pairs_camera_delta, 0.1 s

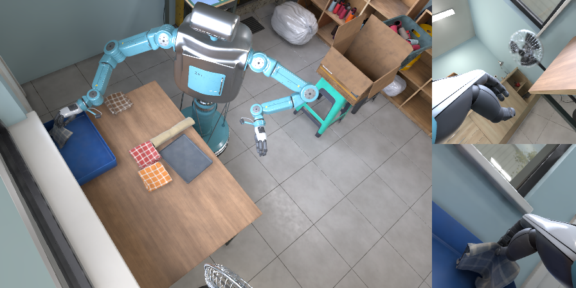R -778 -92 1524, -64 67 38, -50 2 -87, 0, tips 14 34 125, 20 49 125, 5 50 126. L 232 44 1614, 1 93 38, -23 -36 90, 28, tips 15 -25 125, 21 -68 125, 4 -68 125. Base. Camera 1505, 13 -48 -87

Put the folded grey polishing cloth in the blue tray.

R: position x=+14 y=-6 z=+14 rotation rx=+2.4 ry=+2.7 rz=-1.2 grip=-1 thumb thumb_x=+4 thumb_y=+26 thumb_z=-10 index index_x=+0 index_y=-15 index_z=-6 middle middle_x=+0 middle_y=-8 middle_z=-4 | L: position x=+0 y=+0 z=+0 grip=+1 thumb thumb_x=+0 thumb_y=+1 thumb_z=+0 index index_x=+0 index_y=+0 index_z=+0 middle middle_x=+0 middle_y=+0 middle_z=+0 | base forward=+0 left=+0 turn_left=+0.0
